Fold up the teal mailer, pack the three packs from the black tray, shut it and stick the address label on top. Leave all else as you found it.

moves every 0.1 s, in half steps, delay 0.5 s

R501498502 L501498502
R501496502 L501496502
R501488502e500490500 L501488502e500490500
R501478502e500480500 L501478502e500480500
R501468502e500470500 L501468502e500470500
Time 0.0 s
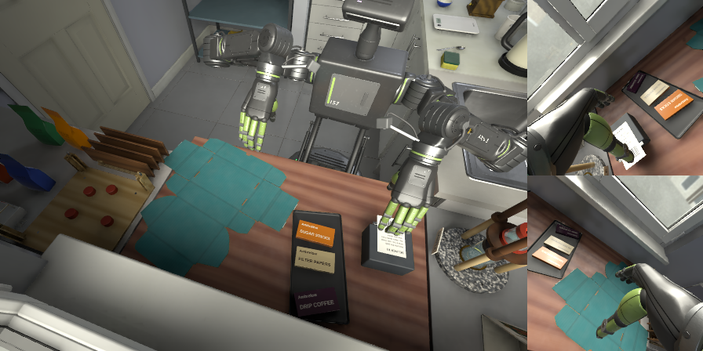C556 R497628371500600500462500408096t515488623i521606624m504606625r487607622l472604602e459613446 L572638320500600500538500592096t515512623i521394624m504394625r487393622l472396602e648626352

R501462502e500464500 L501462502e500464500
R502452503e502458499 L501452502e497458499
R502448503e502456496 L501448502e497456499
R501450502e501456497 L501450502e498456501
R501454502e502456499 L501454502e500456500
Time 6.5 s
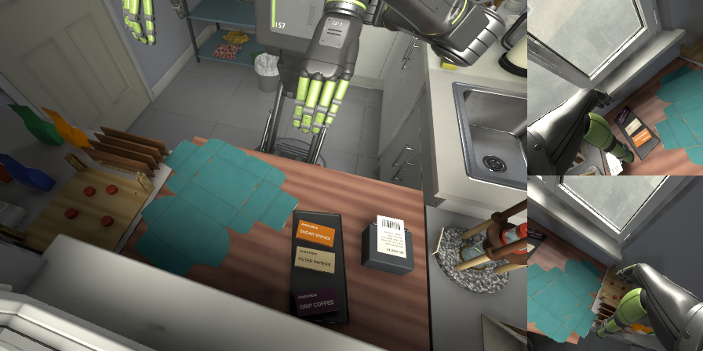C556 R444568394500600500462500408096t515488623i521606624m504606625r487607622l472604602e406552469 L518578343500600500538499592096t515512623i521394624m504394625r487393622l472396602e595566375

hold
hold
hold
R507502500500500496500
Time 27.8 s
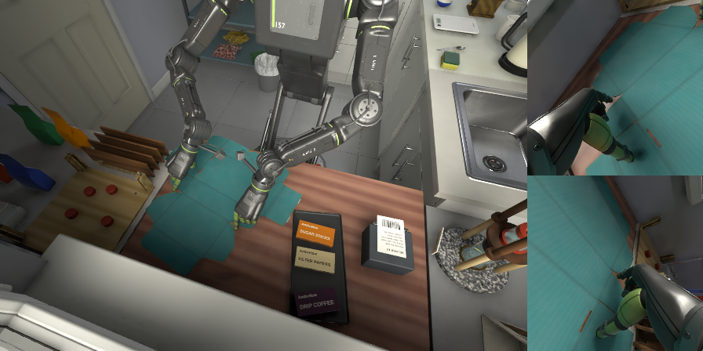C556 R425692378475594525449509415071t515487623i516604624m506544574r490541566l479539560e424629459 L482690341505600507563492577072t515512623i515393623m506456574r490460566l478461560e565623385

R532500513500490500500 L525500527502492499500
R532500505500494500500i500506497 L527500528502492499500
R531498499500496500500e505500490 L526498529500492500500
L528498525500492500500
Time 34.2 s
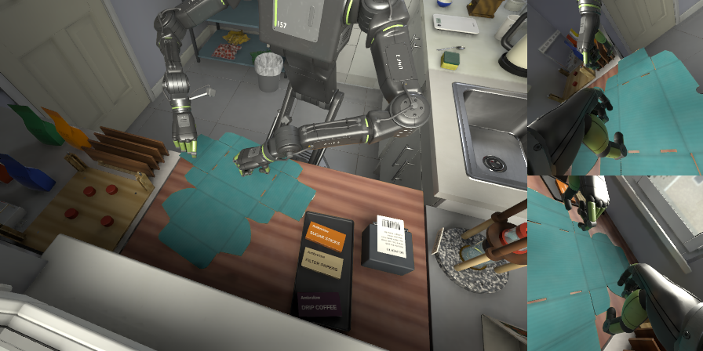C556 R435671389496599488528489405029t516516607i516578608m506544574r490540566l478539560e411614491 L486672371498600501596502474029t516484607i516423608m506456574r490460566l479461560e583611369

R488538491496474493500 L504534502
R487554498497480495500
R486558504
R490548506498496501500 L501496502
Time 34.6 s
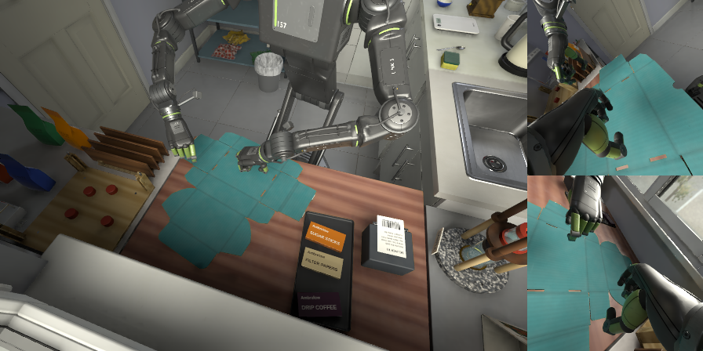C556 R433674385505599486549485414029t516516607i516578608m506544574r490540566l478539560e412614486 L486683379498600501589502455029t516484607i516423608m506456574r490460566l479461560e579617371

R494526506
R499506503
hold
hold
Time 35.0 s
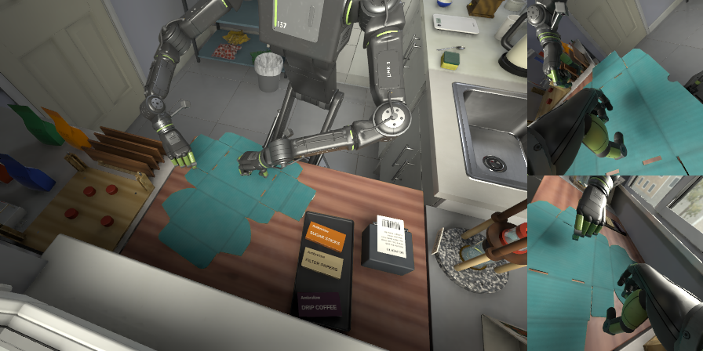C556 R430685384512598485560481423029t516516607i516578608m506544574r490540566l478539560e418621480 L486688380498600501589502455029t516484607i516423608m506456574r490460566l479461560e579619372

L501514502
R501500502 L502528503
R502514503 L502532503
R505528504 L501528502
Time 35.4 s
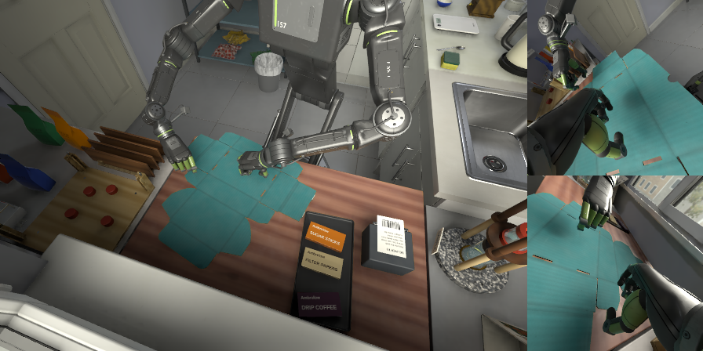C556 R429689385512598485561481423029t516516607i516578608m506544574r490540566l478539560e419623479 L486688380498600501589502455029t516484607i516423608m506456574r490460566l479461560e579619372

R505534501 L503526501
R506532499 L503524501
R512520493e510504485 L504526502
R516508488
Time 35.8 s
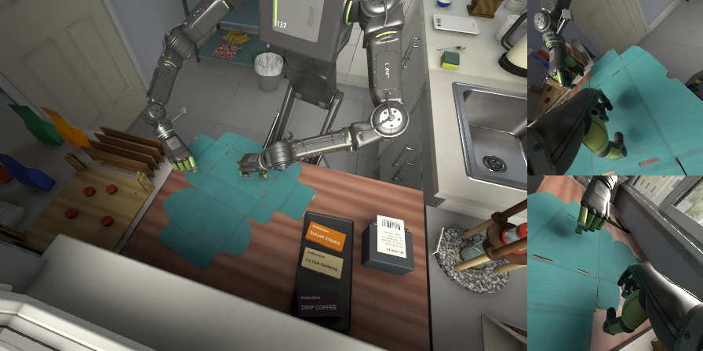C556 R429690385512598485561481423029t516516607i516578608m506544574r490540566l478539560e419624479 L486693380498600501589502455029t516484607i516423608m506456574r490460566l479461560e578622374

R515508489 Lt499502501
hold
Lt499502501i500499500
Lt499502501
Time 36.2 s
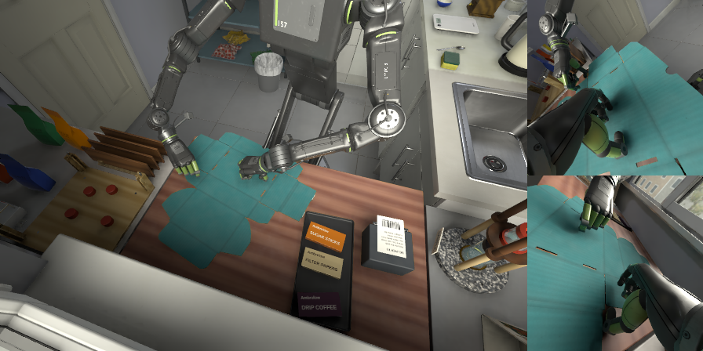C556 R431696385512598485561481423029t516516607i516578608m506544574r490540566l478539560e422626477 L486695380498600500589502455028t516483606i516423608m506456574r490460566l479461560e577623374

hold
R511506496t501502499 Lt499503501
R511502496 Lt498503501
R512496493
R512490493498500497500
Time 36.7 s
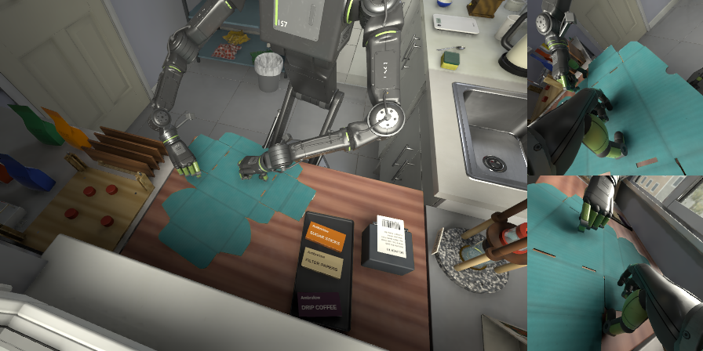C556 R431695384511598485561482423031t516515607i516578608m506544574r490540566l478539560e422626476 L486695380499600499589501455029t517483607i516422607m506456574r490460566l479461560e577623374

R512484493495500496500t502503499
R514480492495500496500
R516476491497500495500
R517474490497500495500t503504498
R519472489495500496500 Lt497501500
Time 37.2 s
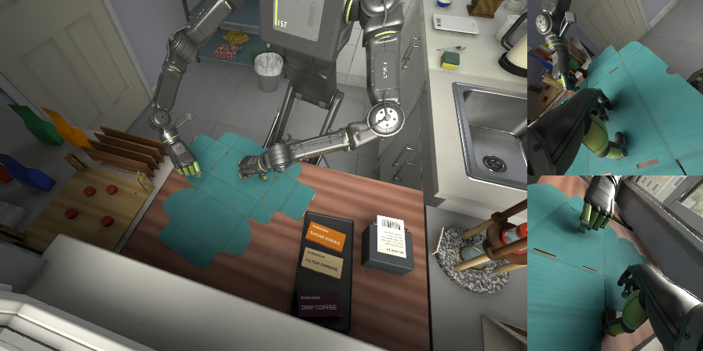C556 R432695384511598485561482423031t515515608i516578608m506544574r490540566l478539560e422626476 L485694380499600500590501455030t517484607i516422607m506456574r490460566l479461560e577622374

R523470489494500494500
R529470486494500494500t503504498
R532474484493500492500 Lt497501501
R539476479493500492500t503503498
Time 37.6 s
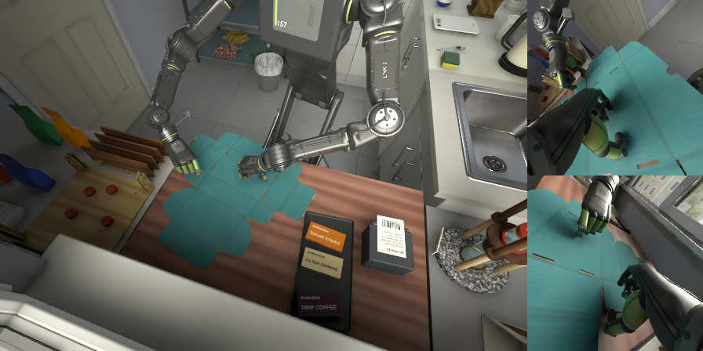C556 R432691384513598483561478423031t515514608i516578608m506544574r490540566l478539560e421625478 L485694380499600499590501455030t517484607i516422607m506456574r490460566l479461560e576622374

R544480476493500492500t503502499
R549486473490500492500t503500500
R553494471490500492500t502497501e511512491 Lt498502501
R555506468493500492500t502496501
